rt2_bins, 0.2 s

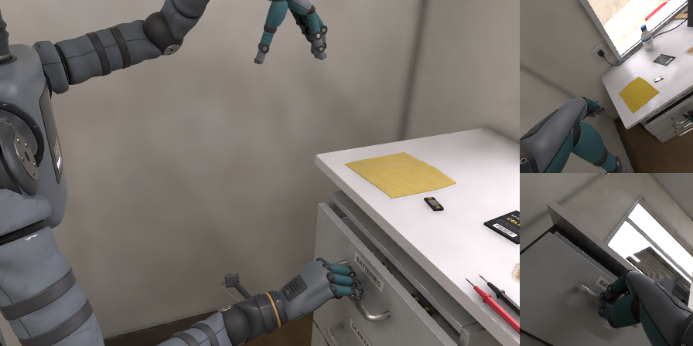R 550 -148 91, 89 0 -45, 45 0 89, 0, tips 16 39 124, 25 51 126, 4 51 123, -13 52 123, -28 56 109. L 521 74 451, 0 0 -100, -100 0 0, 96, tips 15 12 123, 21 -106 124, 4 -106 125, -13 -107 122, -28 -104 102. Camera 192 -672 644, 30 83 -47, 94 -34 0

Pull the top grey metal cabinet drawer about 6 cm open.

0 114 128 128 128 128 128 255 129 135 122 128 123 124 128 126 127 128 126 127 128 127 128 128 128 128 128 128 128 0 128 128 128 128 128 128 128 128 128 128 128 128 128 128 128
